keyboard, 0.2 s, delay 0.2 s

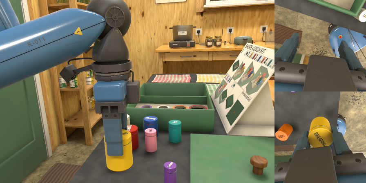R -47 206 399, 0 100 0, -9 0 -100, 51. L -107 200 871, 0 100 0, -9 0 -100, 94. Base. Camera 357, -1 27 96, 100 5 0

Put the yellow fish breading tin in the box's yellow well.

R> x6 B 4 22 -0.2
